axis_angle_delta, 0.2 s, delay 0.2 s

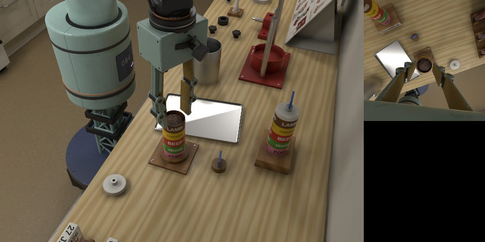R 483 -387 169, 0 0 -100, -51 -86 0, 62. Camera 702 -941 734, -24 66 -71, 94 34 1

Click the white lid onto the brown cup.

position: -0.3 -0.3 0.9; rotation: -0.01 -0.02 -1.00 0.5; gripper: 3.3
